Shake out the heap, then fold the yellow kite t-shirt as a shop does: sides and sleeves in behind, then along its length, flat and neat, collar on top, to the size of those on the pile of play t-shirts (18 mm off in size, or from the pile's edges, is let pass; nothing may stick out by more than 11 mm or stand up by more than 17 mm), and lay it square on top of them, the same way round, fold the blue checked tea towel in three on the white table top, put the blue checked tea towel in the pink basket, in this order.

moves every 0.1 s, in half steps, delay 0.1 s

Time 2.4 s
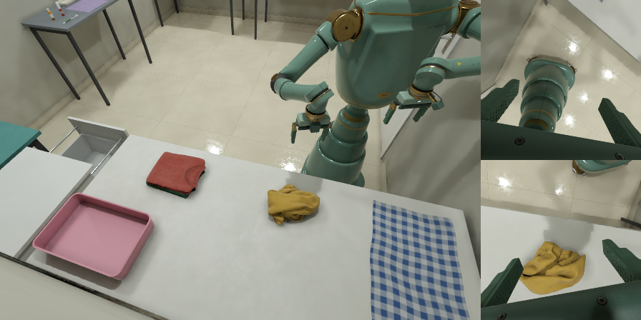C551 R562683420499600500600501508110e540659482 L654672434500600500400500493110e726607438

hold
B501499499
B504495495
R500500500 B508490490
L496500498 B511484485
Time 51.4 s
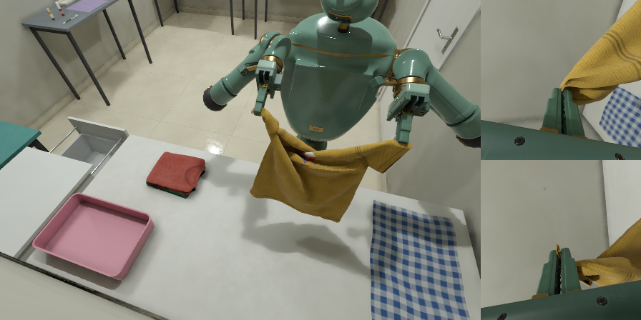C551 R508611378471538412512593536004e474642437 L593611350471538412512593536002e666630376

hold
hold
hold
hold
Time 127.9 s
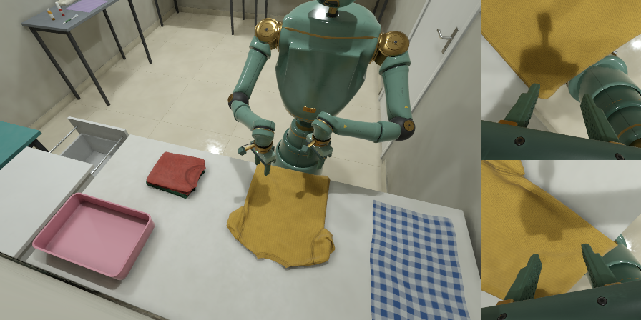C551 R515709402501600500446500584056e495672469 L572711414501600499456501590060e643665416

L497498502501498502496
hold
hold
hold
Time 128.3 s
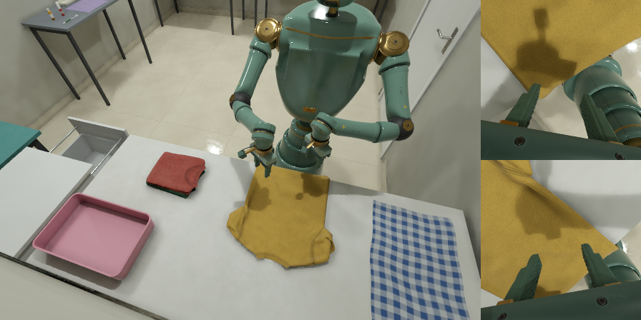C551 R516708401500600500445500583056e495672468 L571711414500600500455500589056e643665416

hold
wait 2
B501497506
B503492518
R498500501 B507487531
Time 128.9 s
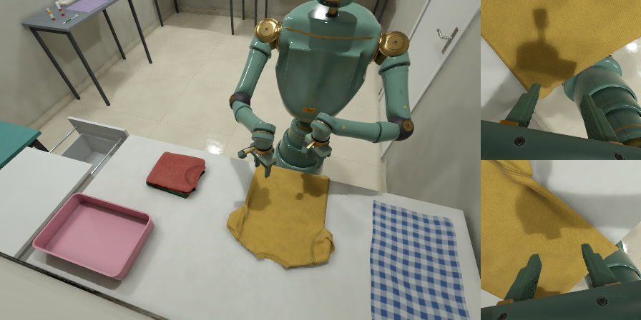C551 R516708400500600500444500583056e495672466 L572711414500600500454500589056e644665417

B510483542
B512479552
B514475561
B516472569
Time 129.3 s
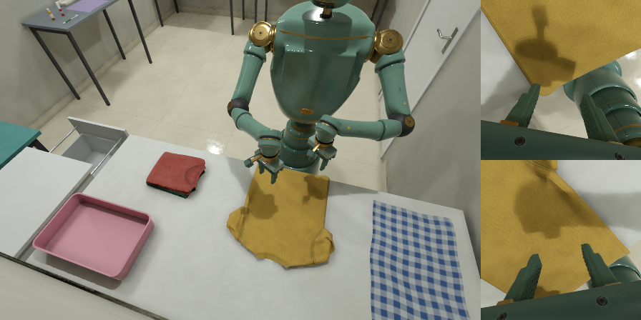C551 R523708389500600500433500574056e493672450 L577711410500600500442500581056e648665425

B517470573
B518469577
B518469576
B518469576
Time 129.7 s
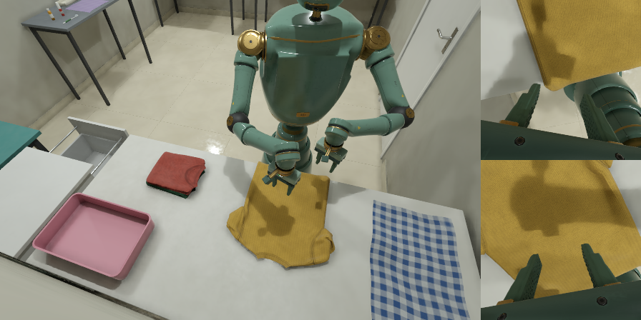C551 R538708374500600500418500557056e495672426 L585711407500600500425500567056e652665437

B517471571
B516473565
B514477557
B511481548
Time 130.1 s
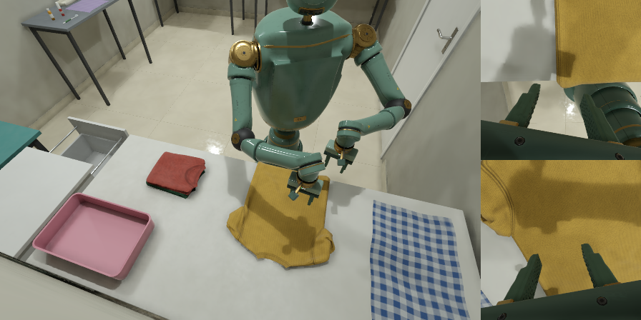C551 R554708363500600500408500539056e501672406 L594711405500600500413500550056e653665447

B508485536
B505490524
B502495511
hold
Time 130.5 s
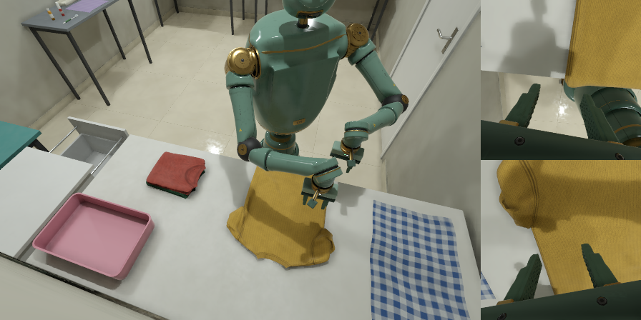C551 R562708360500600500405500530056e505672399 L598711405500600500409500541056e653665452

hold
hold
hold
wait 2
R498496501e498506494 L500498500e505502494
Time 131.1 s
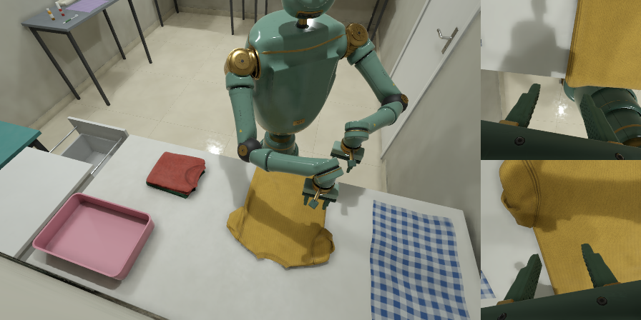C551 R562708360500600500405500530056e504672399 L598711405500600500409500541056e652665451

Re496510488 L500496500e507506490
Re495512484 Le510508487
Re495512479 Le511508484
Re492512476 Le511510482
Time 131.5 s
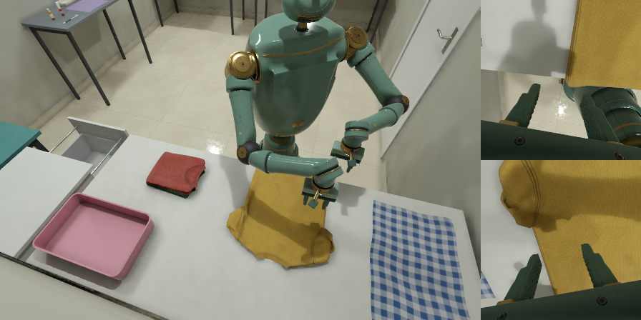C551 R562708360501600500405501530056e503675396 L598710405500600500409500541056e654667449

Re491512474 Le513508480
Re491510472 Le513508478
R500498503e489510468 Le513508478
Re489508468 Le512508476
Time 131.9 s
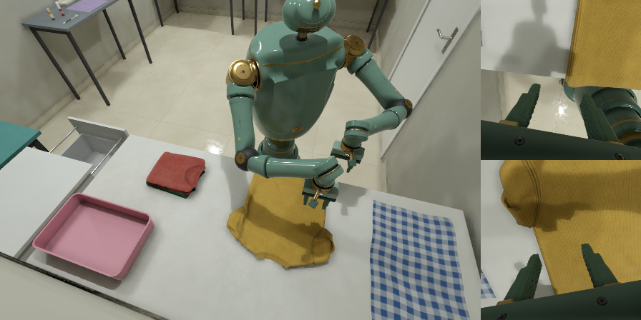C551 R562708360501600499405501531056e501677390 L598710405500600500409500541056e657669444

Re492506469 Le512508476
R498500501e492506469 L498498501e512508476
Re492504469 Le511506477
R498500501e493504470 Le511506477
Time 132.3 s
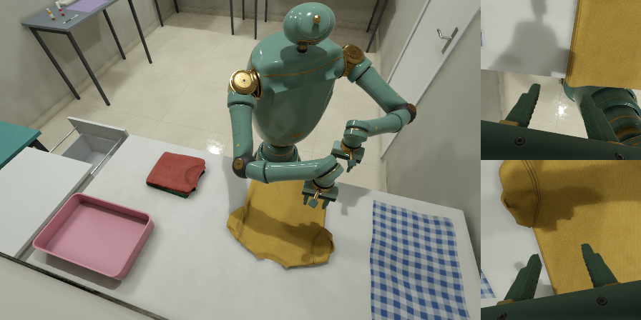C551 R562708360501600499405501531056e499679384 L598710405500600500409500541056e660671439

R500500503501500502500e495504474 L500500500e510506480
Re497502480 Le508504484
R500500500e497502482 Le505504486
Re496502488 L498500501e504504489
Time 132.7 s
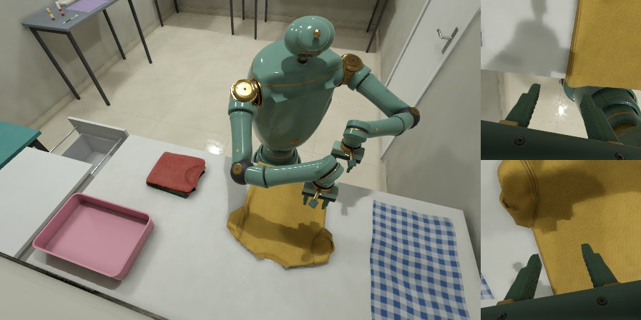C551 R562708360500600499405500531056e498680379 L598710405500600500409500541056e661672436

R498502501 Le502504493
hold
hold
hold
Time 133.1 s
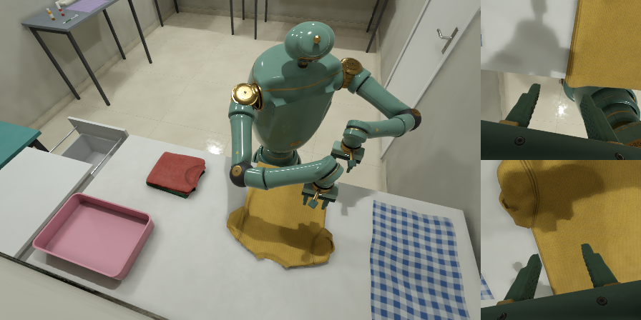C551 R562708360500600500405500531056e497680378 L598710405500600500409500541056e662672435

hold
R508504487498500501500e508498497 L498506501500498500500
R514508472496500501500e518496497 L497512502500496500500
R520512460494500502500e524496499 L497516502500494500500
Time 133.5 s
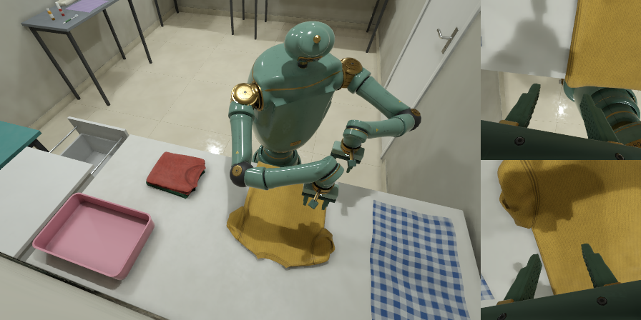C551 R563709358500600499405500531056e499679377 L598711405500600500409500540056e661673435

R523512453494500502500e530496500 L495516504
R525514449494500502500e533492498 L495520504500496500500
R527516445493500500503e538496501 L495522504500496500503
R529514441493500500500 L494522502498496501500
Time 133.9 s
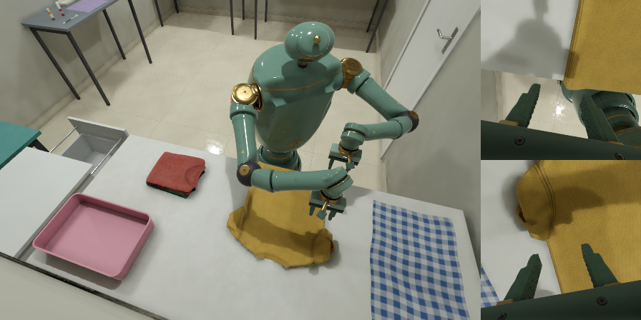C551 R568712347498600495405499531057e507678377 L597715405500600500407500537058e661676435

R528514444491500502496 L492520503498494501496
R526514448491500502500 L495520504500494500500
R525514449491500502500 L497518502500496500500
R521512457491500502500 L497516502500496500500
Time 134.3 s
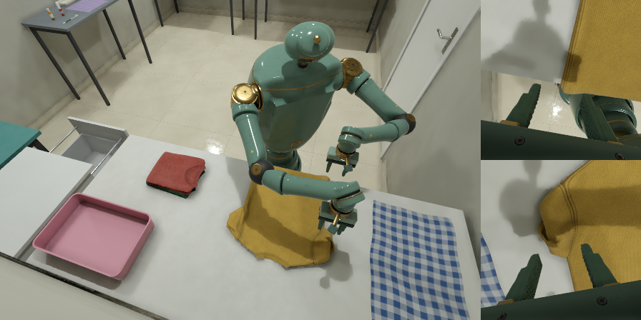C551 R574715335496600491405499531055e519677379 L596720405500600500406500534055e660680436

R517508465493502500500 L497512502500496500500
R509504478494502499500 L497506502
R502500493494500499503 L498502501500500500503
hold
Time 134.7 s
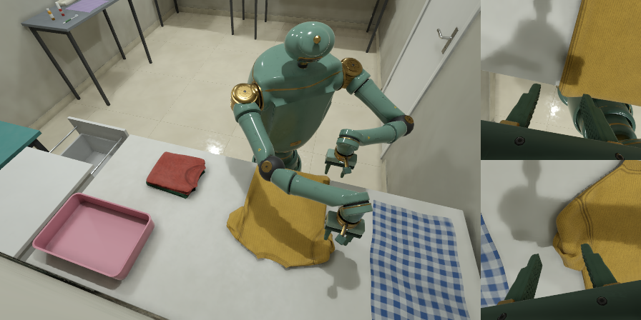C551 R577717329496599488405500532055e523676380 L595722406500600500405500532055e660681436

R498500501500500500496 L500498500500500500497
hold
R500498500
L500500503
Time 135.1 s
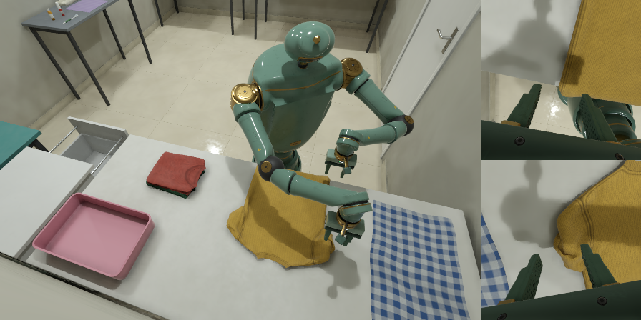C551 R577717329496599487405500531054e523676380 L595722405500600500405500532054e660681436

hold
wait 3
R501500502
hold
hold
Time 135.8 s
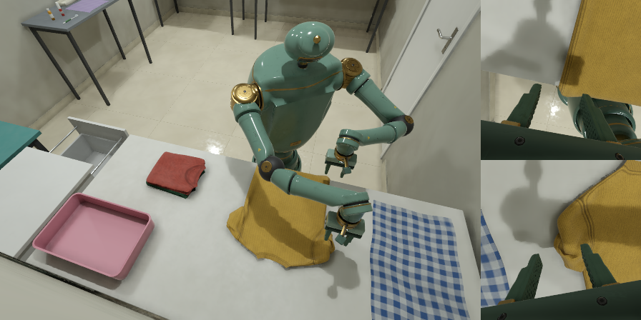C551 R577717329496599487405500531054e523676380 L595722406500600500405500532054e660681436

R500498500
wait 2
R514528499502500499496 L498506501
R527554500503500498493 L498514501
R532562499506500498500 L501520502
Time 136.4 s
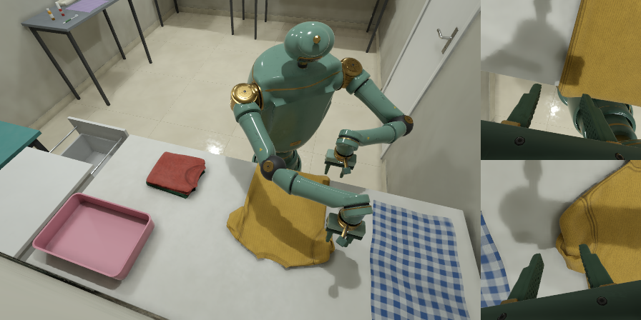C551 R580723329496599489405500531047e527676382 L595724406500600500405500532054e659682437

R527554500506500498496 L501520502500500500503
R522546499503500498500 L500524503
R517542500503500498497 L498526501498500501497
R513532500505500496500 L500528500e495530514
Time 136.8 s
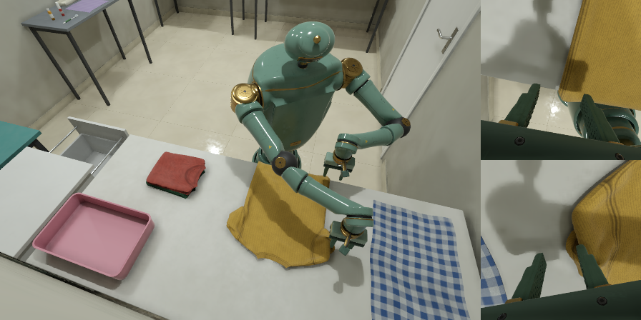C551 R584734329497600494405499532040e538674386 L595729406500600500405500532052e659686438

R508522501 L501528502e494530512
R500512500502500499500 L500526503e496526511
R494510502 L498526504e496524511
R491506504 L500524503e494520509
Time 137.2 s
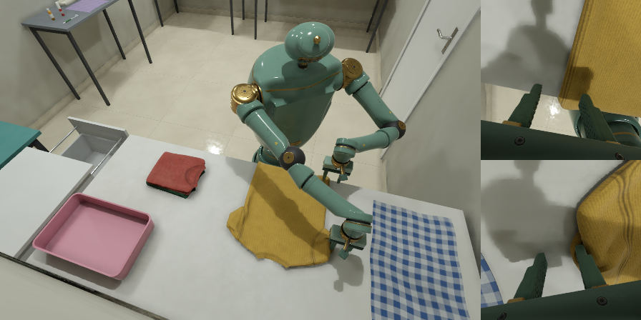C551 R585738329498600496405500531040e541673388 L595735406500600500405500532052e658692441

R488506504 L500524503500500500503e494518509
R494508502 L500520500e494516509
R500512503 L500516500500500500495
hold
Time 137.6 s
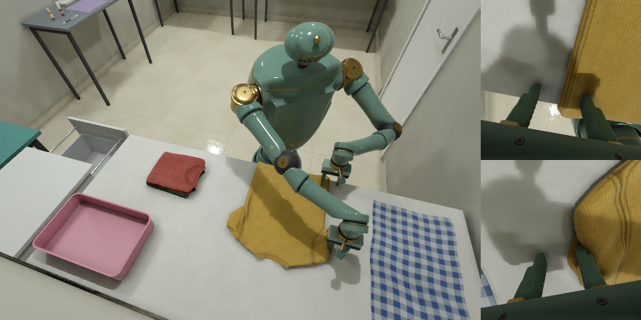C551 R583740329498600496405500532040e538676387 L595740406499600500405499532050e657696443

R500502500 L501504502
hold
hold
hold
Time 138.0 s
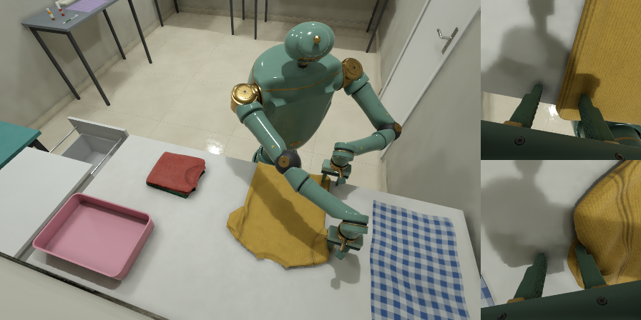C551 R583740329498600496405500532040e538676387 L595740406499600500405499532050e657696443

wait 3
R500502500
R500504500500500500495 L500504503500500497494
R498502501
R494502502500500500493 L495504504499500498488
R494502502 L495504504
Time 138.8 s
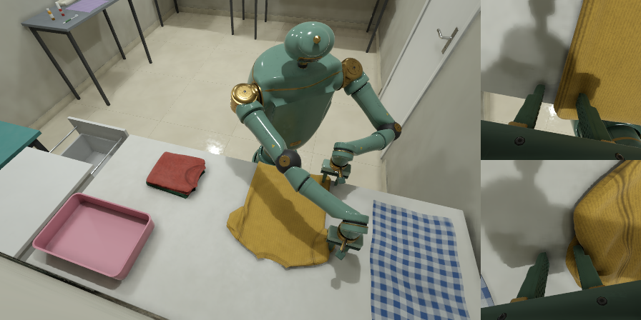C551 R583741330498600496405500531031e537677387 L595740406499600500405499532038e657696443

R494502502500500500495 L492504503502500499494
R494502502 L492504503
R494502502500500500496 L492504503500500497495
R495502504 L494504505499500498500
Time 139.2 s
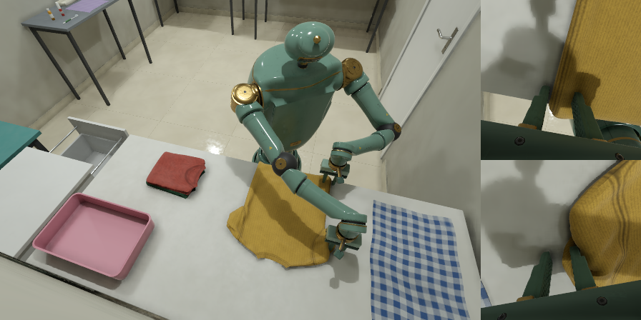C551 R582741330498600496405500531022e535679386 L593740407499600500405499531027e656695442

R494502502500500500495 L494504505500500500493
R494502502 L494504505
R494502502500500500495 L492504503502500499494
R492502503 L492504503
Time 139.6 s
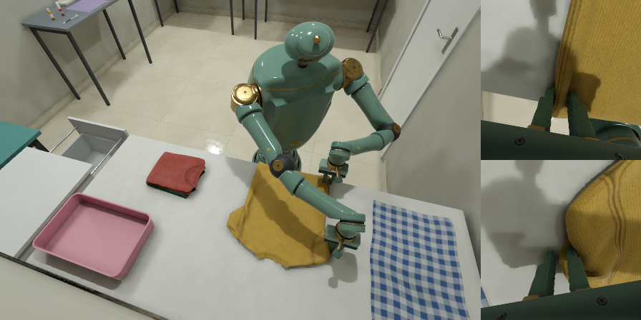C551 R581741330498600495405500531012e532680385 L592740407499600500405499531013e655695441

R492502503500500500497 L494504505500500500496
R494502502 L494504505
R495502504500500500497 L494504505500500500497
R495502504 L492504503
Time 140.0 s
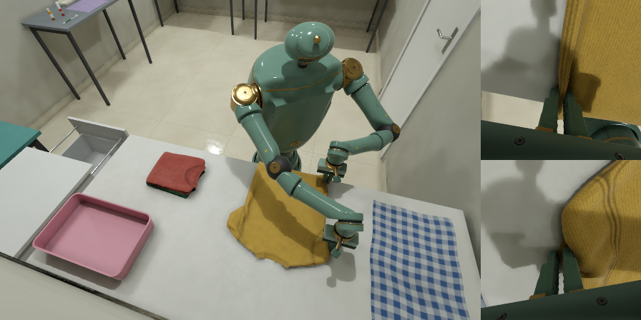C551 R580741330498600495405500531002e530682385 L591740408499600500405499531004e655696441

R494502502500500500505 L492504503
hold
R497502500500500500497
R498502501 L498504501502500499496
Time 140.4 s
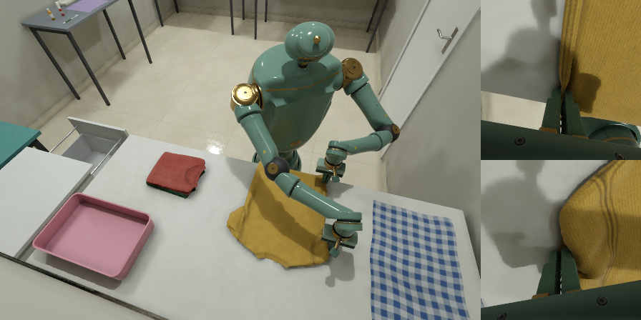C551 R579741331498600495405500531003e529683385 L590740408500600500405500531004e654696440

hold
L500504503500500500500
hold
hold
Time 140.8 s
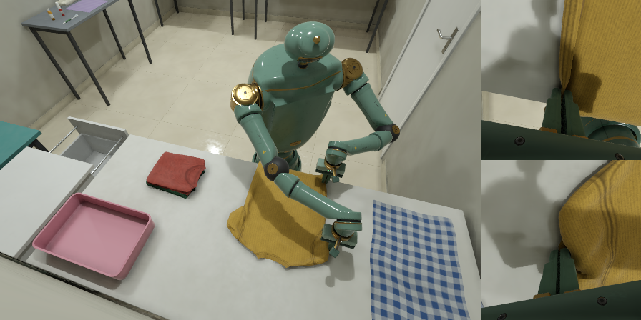C551 R579741331498600495405500531002e529683384 L590740408500600500405500531003e654696440

hold
hold
R500492500 L498500501502500499500
R501482502498500501500 L498496501
R502472503 L498492501503500498500
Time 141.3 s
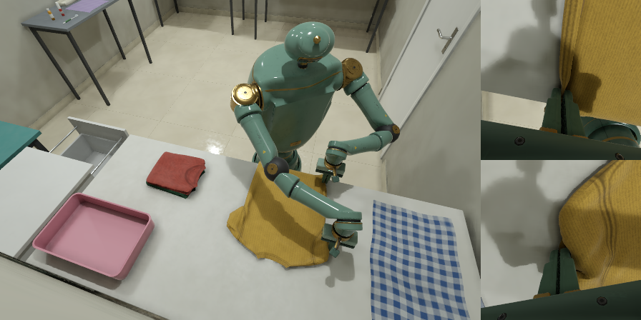C551 R579739331498600495405500531002e528683384 L590739408500600500405500531003e654695440

R501468504497500500500 L498488504
R498464507496500501500 L495486504503500500500
R493464508497500502500 L494486502504500499500
R492462509496500501500 L494484502
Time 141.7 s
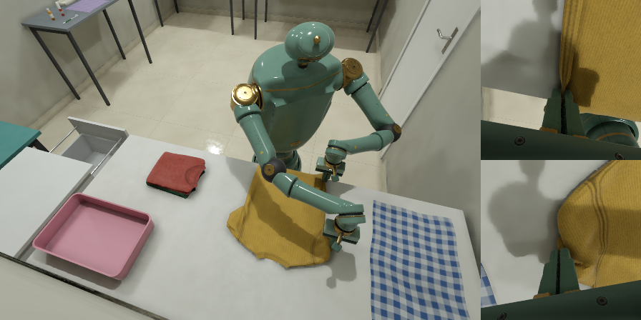C551 R579732332497600492405500531002e525682383 L589737408501600503405500531003e653692437

R487462510 L492484503502500496500
R482462513495500496500 L489484506502500493500
R480464513494500495500 L486486505503500490500
R474468515494500492500 L485486504502500489500
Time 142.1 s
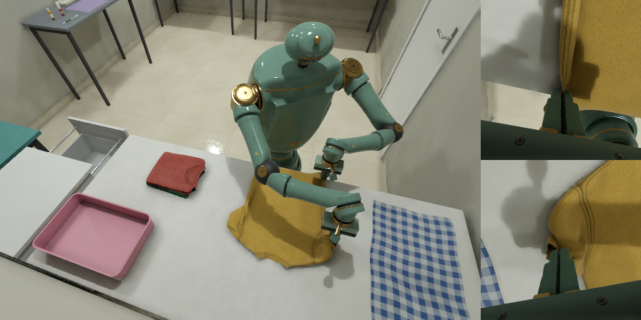C551 R576723334500599487405504531002e517684381 L587734409505600505405504531003e651687433

R472470516494500492500 L486488505500500490500e476482478
R469474515495500494500 L486488505501500492500
R469476515495500494500 L486490505501500492500
R469480515495500494500 L486490505500498490500
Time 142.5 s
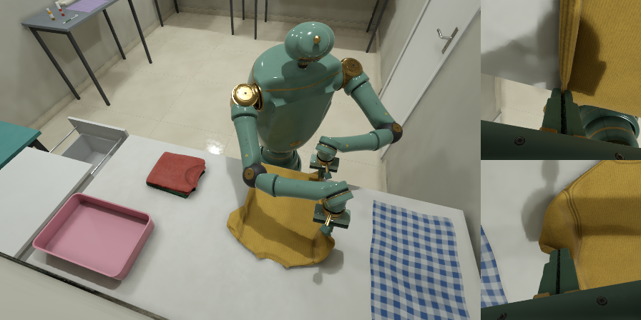C551 R569717337505598482405511531002e506686380 L584731410512599505406510531003e646683428

R469484515496500495500 L486492505500498490500
R472488513496500495500 L488494504500500493500
R476492511 L491496504
R485496506500500497500 L494498505499500498500
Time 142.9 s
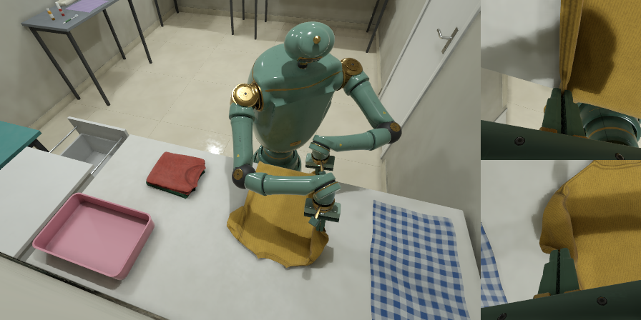C551 R563715340509597479406515530002e497687380 L581730411517598505406515531003e642679425

hold
hold
hold
hold
hold
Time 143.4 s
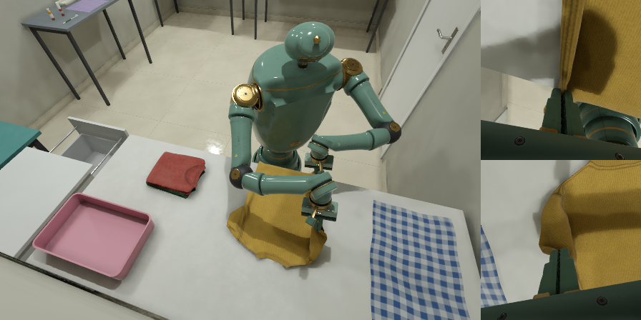C551 R563715340509597479406516530002e497687380 L581730411518598505406515531003e642679425

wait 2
R489496506499500498500 L496498501500500497500
R477494509498500497500 L492496503499500496500
R468494511498500494500 L486496505498500494500
R466494511500500493500 L486496505497500492500
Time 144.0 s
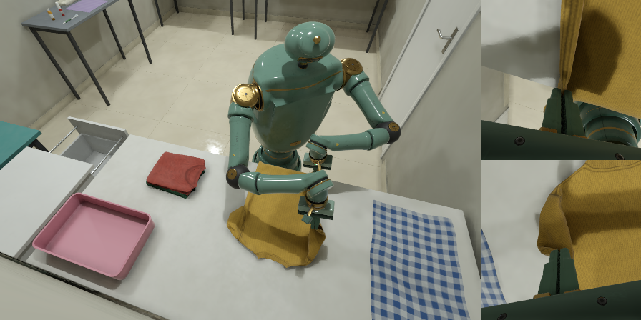C551 R558714342512597478407519530002e491687381 L579730412521598504407519531003e639677423

R464496512500500493500 L486498505497500492500
R461498514497500492500 L485498506497500492500
R459502515497500492500 L483498508497500492500
R456504515498500491500 L484498505497500492500
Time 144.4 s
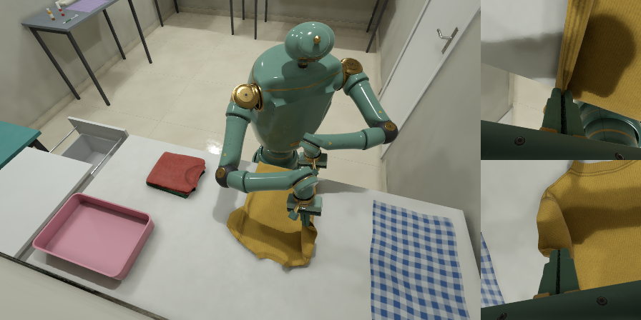C551 R550714344517596476408524530002e480690384 L576730413526597502408524530003e634674420

R455508516498500491500 L484500505498500491500
R455512516498500491500 L483502508497500490500
R456516515497500490500 L483504508496500491500
R458518514497500490500 L484504505496500491500
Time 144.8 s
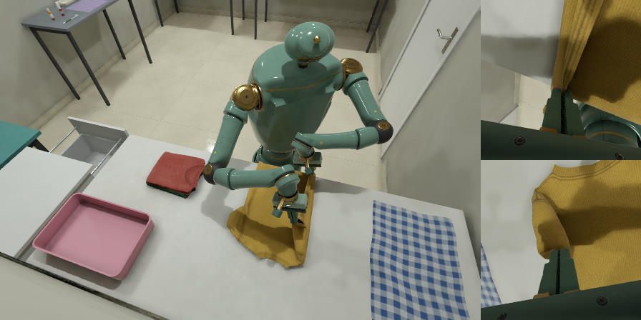C551 R541716347524594474410531529002e468693391 L572730414532595500410531530003e627671418

R460524513497500490500 L486506505497500490500e468500494
R464526512497500492500 L486506505496500491500e469500495
R468528511497500492500 L488508504497500492500
R471530511497500490500 L491508504497500490500
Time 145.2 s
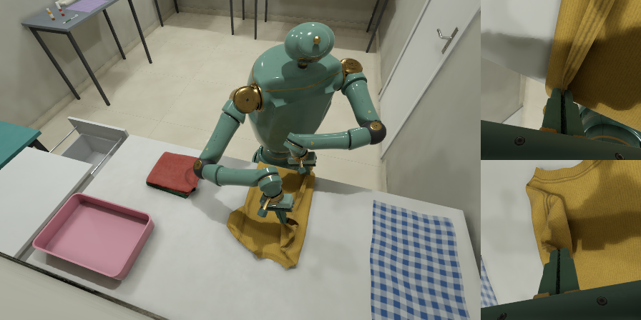C551 R532723350531591472412538528002e458696399 L569732415540592498412539529003e620670417

R476534511497500490500 L491510504497500490500
R480532507497502490500 L492510503497502492500
R486530505497502492500 L496510501497500492500
R488532504497500492500 L498510501497500492500
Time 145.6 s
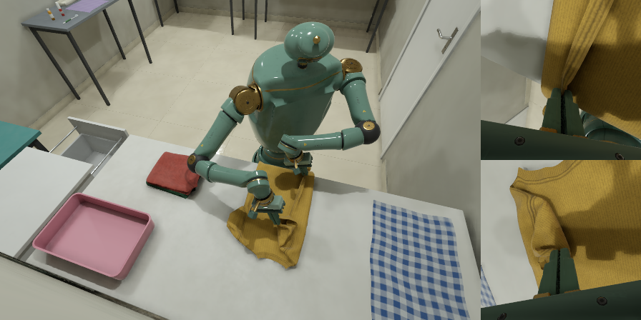C551 R528729351536588470415544528002e451699408 L568734415545589496415544528003e614670417

R492530503497500492500 L498508501497500492500
R494526502497500492500 L498508501498500494500
R500524503498500494500e498516521 L500506500498500494500
R498520501499500496500e501516519 L501506502
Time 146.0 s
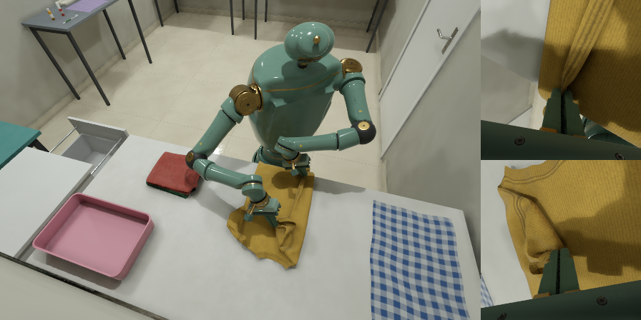C551 R527735352541586469417549527002e449701413 L568736415549587495417549527003e611670417

R498510501
R501502502 L500500500499500498500
hold
hold
